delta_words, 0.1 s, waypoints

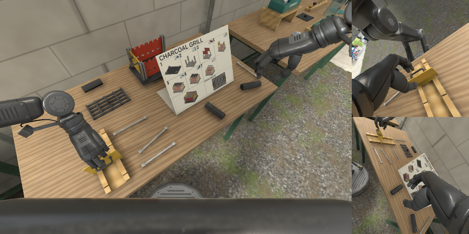R 301 355 379, 0 100 0, -95 0 32, 40, tips 15 19 124, 23 74 126, 7 74 125, -10 41 67, -21 39 60. L -279 541 170, -3 100 3, -59 -4 81, 36, tips 15 -21 125, 24 -72 126, 7 -73 126, -10 -40 66, -21 -39 59. Base. Head 0 58. Camera 1458, 0 85 53, 100 0 0

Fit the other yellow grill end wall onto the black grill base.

R ccw 1 close 1t500500500i500500500m500500500r500500498l500500499 L down 2 ccw 1 close 8t500492500i500506500m500506500r500500500l499500499 B500500500
